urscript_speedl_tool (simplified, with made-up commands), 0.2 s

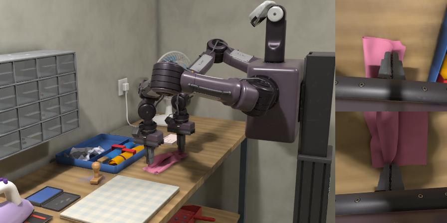R 54 555 1578, 0 100 0, -85 1 53, 2. L -74 548 1418, 3 100 5, -85 0 53, 2. Base. Camera 1405, 0 24 97, 100 1 0

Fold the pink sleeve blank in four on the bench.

right: speedl(in_tool([-0.001, 0.021, 0.028, 0.01, -0.01, 0.04]), a=5)
right: rq_move(255)
left: speedl(in_tool([-0.001, 0.026, 0.044, 0.00, 0.00, 0.00]), a=5)
left: rq_move(248)
set_base([0.000, 0.000, 0.00])
